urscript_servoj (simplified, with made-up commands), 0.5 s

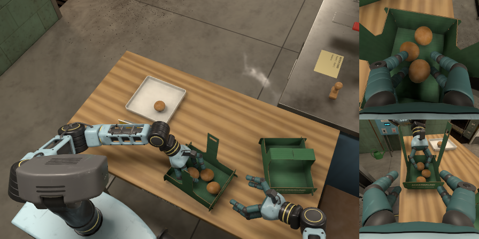R joints 44 102 -66 110 164 -65 -15, 371 -291 170, 13 91 -40, 99 -14 0, 79, tips 18 -48 131, 19 48 131, -19 48 131, -19 -48 132. L joints 50 21 -68 101 70 -64 67, 408 -106 55, -2 -64 -77, -100 0 3, 41, tips 19 29 131, 19 -29 131, -19 -29 131, -19 29 131. Torso joints 739. Base. Camera -11 -300 1159, 46 27 -85, 47 -88 -3
right: servoj([0.7757, 1.7725, -1.1511, 1.9168, 2.8611, -1.1369, -0.2610])
right: rq_move(74)
right: set_thumb([0.018, -0.048, 0.131])
right: set_index([0.019, 0.048, 0.131])
right: set_middle([-0.019, 0.048, 0.131])
right: set_ring([-0.019, -0.048, 0.132])
left: servoj([0.8719, 0.3654, -1.1824, 1.7568, 1.2292, -1.1192, 1.1728])
left: rq_move(161)
left: set_thumb([0.019, 0.029, 0.131])
left: set_index([0.019, -0.029, 0.131])
left: set_middle([-0.019, -0.029, 0.131])
left: set_ring([-0.019, 0.029, 0.131])
set_torso([0.739])
set_base([0.000, 0.000, 0.0000])

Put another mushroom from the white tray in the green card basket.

right: rq_move(73)
right: set_thumb([0.018, -0.047, 0.131])
right: set_index([0.019, 0.048, 0.130])
right: set_middle([-0.019, 0.048, 0.130])
left: servoj([0.8525, 0.3671, -1.1923, 1.7436, 1.2156, -1.0983, 1.1564])
left: rq_move(120)
left: set_thumb([0.019, 0.038, 0.131])
left: set_index([0.019, -0.038, 0.131])
left: set_middle([-0.019, -0.035, 0.130])
left: set_ring([-0.019, 0.035, 0.130])
set_base([0.000, 0.000, 0.0001])
